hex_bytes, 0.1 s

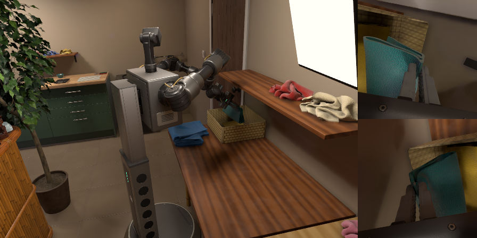R 358 574 1482, 79 60 14, -59 80 -11, 7. L 324 574 1710, 78 60 14, 59 -80 11, 7. Base. Camera 822, -2 40 92, 100 6 0

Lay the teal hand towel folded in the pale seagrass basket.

7FC7F48D8869809804F317FF8018D179680680AF37800800800
